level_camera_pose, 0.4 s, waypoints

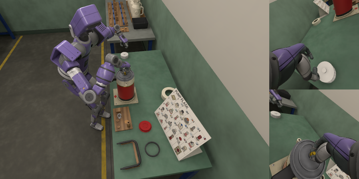R -77 828 919, 1 100 1, 79 -1 62, 11, tips 14 33 125, 24 59 126, 6 59 125, -10 43 56. L -119 994 1537, 1 100 0, -80 0 60, 20, tips 16 -23 106, 17 -71 108, 6 -44 74, -10 -40 66. Base. Camera 1122, 0 75 67, 100 0 0
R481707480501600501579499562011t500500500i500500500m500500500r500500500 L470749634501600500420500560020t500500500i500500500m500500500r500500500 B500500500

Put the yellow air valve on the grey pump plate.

R481707480501600501579499562017t500497500i500504500m500504500 L470749634501600501420500560020m500500499
